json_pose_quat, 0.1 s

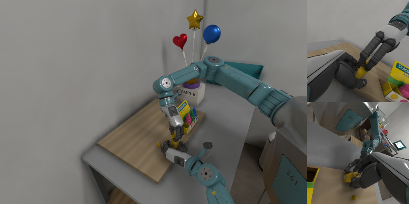R 487 -273 88, 7 -1 -100, -31 95 -3, 15, tips 14 31 124, 24 61 125, 6 62 125. L 489 -265 47, -13 -94 -33, -99 14 0, 40, tips 15 -19 124, 21 -74 126, 4 -75 125. Base. Camera 575 215 555, -2 -86 -51, -100 6 -7
{"right": {"position": [0.487, -0.273, 0.088], "rotation": [0.035, -0.158, 0.987, -0.010], "gripper": 0.015, "thumb": [0.014, 0.031, 0.124], "index": [0.024, 0.061, 0.125], "middle": [0.006, 0.062, 0.125]}, "left": {"position": [0.489, -0.265, 0.047], "rotation": [0.438, 0.534, -0.615, 0.382], "gripper": 0.040, "thumb": [0.015, -0.019, 0.124], "index": [0.021, -0.074, 0.126], "middle": [0.004, -0.075, 0.125]}, "base": [0.000, 0.000, 0.000]}

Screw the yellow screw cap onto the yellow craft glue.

{"right": {"position": [0.487, -0.274, 0.086], "rotation": [0.035, 0.077, 0.996, -0.015], "gripper": 0.000, "thumb": [0.016, 0.042, 0.120], "index": [0.023, 0.056, 0.123], "middle": [0.006, 0.055, 0.123]}, "left": {"position": [0.490, -0.265, 0.046], "index": [0.021, -0.075, 0.125], "middle": [0.004, -0.074, 0.126]}}
